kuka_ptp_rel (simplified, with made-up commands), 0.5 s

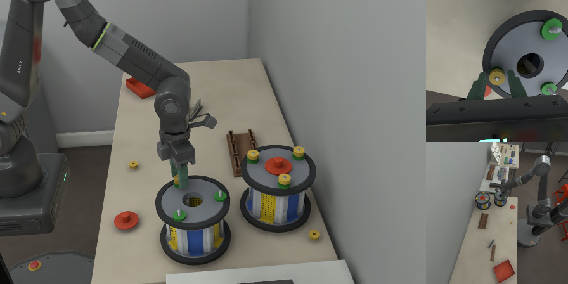R joints 7 35 92 0 52 151, 511 -120 162, 0 0 -100, 37 -93 0, 38. Torso joints 445. Base. Camera 545 -994 903, 5 81 -59, 100 -7 -2

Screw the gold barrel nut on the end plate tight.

PTP_REL {A1 0.05, A2 -0.06, A3 -0.11, A4 -0.02, A5 0.21, A6 -9.53}
